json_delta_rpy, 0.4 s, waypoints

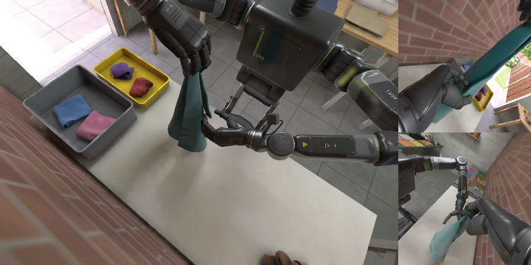R 444 -90 572, -20 9 -98, -4 99 10, 0, tips 16 50 120, 28 54 125, 4 55 124, -12 50 121, -28 52 109. L 420 -31 364, -43 -85 -31, -90 42 8, 26, tips 15 -26 125, 21 -67 126, 4 -67 125, -12 -68 122, -28 -70 109. Base. Camera 713 95 892, -38 -21 -90, -60 79 7

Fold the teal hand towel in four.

{"right": {"position": {"x": -0.1, "y": 0.3, "z": 0.1}, "rotation": {"roll": 0.0, "pitch": 0.0, "yaw": 0.1}, "thumb": {"thumb_x": 3.8, "thumb_y": 21.2, "thumb_z": -12.9}, "index": {"index_x": -8.0, "index_y": -15.9, "index_z": -7.9}, "middle": {"middle_x": -0.3, "middle_y": -7.8, "middle_z": -3.8}, "ring": {"ring_x": 0.0, "ring_y": -0.1, "ring_z": 0.0}, "little": {"little_x": 0.4, "little_y": 0.7, "little_z": 0.0}}, "left": {"position": {"x": -7.7, "y": -18.7, "z": -7.7}, "rotation": {"roll": 0.0, "pitch": 0.0, "yaw": 0.1}, "thumb": {"thumb_x": -0.1, "thumb_y": -0.2, "thumb_z": 0.0}, "index": {"index_x": 0.0, "index_y": 0.1, "index_z": 0.0}, "middle": {"middle_x": 0.0, "middle_y": 0.1, "middle_z": 0.0}, "ring": {"ring_x": 0.0, "ring_y": 0.1, "ring_z": 0.0}, "little": {"little_x": 0.0, "little_y": 0.2, "little_z": 0.0}}, "base": {"forward": 0.0, "left": 0.1, "turn_left": 0.0}}
